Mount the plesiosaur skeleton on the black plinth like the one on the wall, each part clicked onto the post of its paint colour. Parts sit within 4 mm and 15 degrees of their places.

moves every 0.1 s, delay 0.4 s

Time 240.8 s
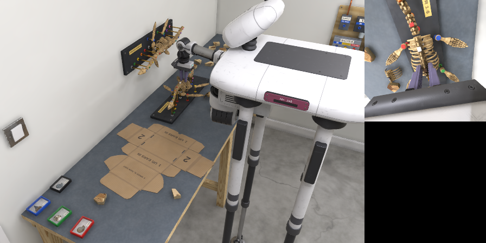C537 R501736674499600501411498546016e570686616

hold
hold
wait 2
R499504500
R499509500501500500500
R499516500
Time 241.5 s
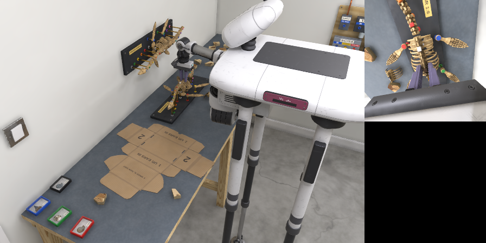C537 R501736674499600500411500546016e570686616

R499523500
R499524500
R499522500
R499514500
R499506500
R499501500
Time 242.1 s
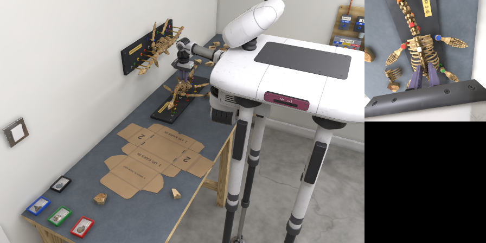C537 R502736674499600502411498546016e570686616

R499499500
R499498500
hold
hold
hold
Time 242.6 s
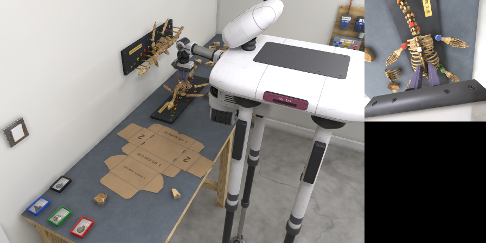C537 R502736674499600501411499546016e571686616

hold
R500500500
hold
hold
hold
R500500500500500500510
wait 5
R500496500
R500487500
R503480500
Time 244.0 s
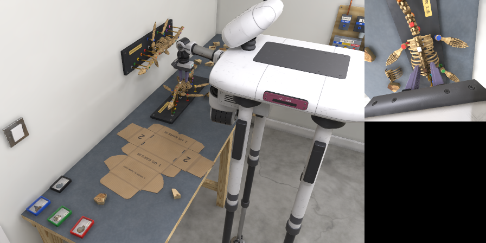C537 R502736674499600501411499546026e571686616

R512478498500501500500
R525484496
R543496494499502500500
R556509492499503500504
R563519490499503500500
